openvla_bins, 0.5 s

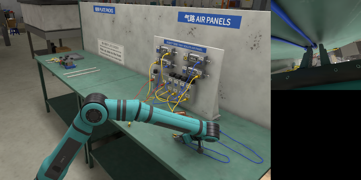R 237 268 1179, -53 30 79, -75 27 -61, 19. Base. Camera 1597, 0 -91 -41

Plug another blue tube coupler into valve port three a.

127 130 130 128 128 128 43 128 128 128
